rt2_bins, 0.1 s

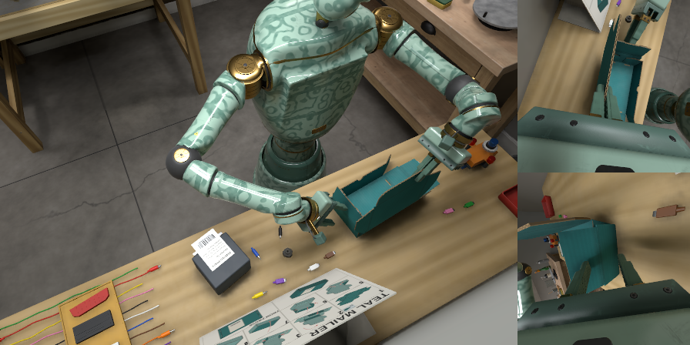R 493 -157 85, 11 74 -66, 15 -67 -72, 50. L 539 40 221, 8 -52 -85, -100 -8 -4, 2. Base. Camera 814 -539 1027, -49 22 -84, 44 90 -2

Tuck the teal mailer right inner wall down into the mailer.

0 127 137 124 128 129 122 139 125 128 128 128 124 128 255 128 128 128
